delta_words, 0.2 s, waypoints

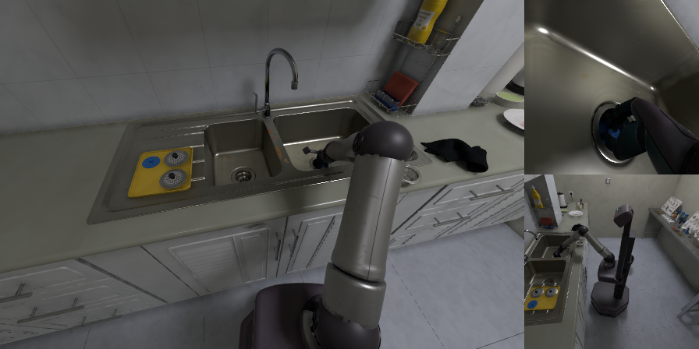R 281 691 667, 0 100 0, 20 0 98, 11, tips 15 38 122, 24 68 125, 6 60 123, -10 40 62, -22 40 56. Base. Head 2 48. Camera 1335, 0 75 67, 100 0 0

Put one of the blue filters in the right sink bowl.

R left 1 down 2 near 2 tipaway 0 open 29t500476503i500499500m501515503r500500502l501499503
